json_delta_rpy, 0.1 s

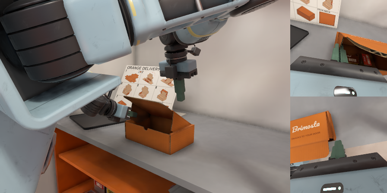R 517 -103 209, 21 0 -98, 6 -100 1, 0. L 524 147 98, 92 5 -38, 5 -100 0, 2. Base. Camera -78 -561 361, 67 71 -20, 73 -69 -1

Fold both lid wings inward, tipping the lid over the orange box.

{"right": {"position": {"x": 1.7, "y": 20.6, "z": 0.7}, "rotation": {"roll": 0.1, "pitch": 0.4, "yaw": 0.1}}, "left": {"grip": 0.00}}
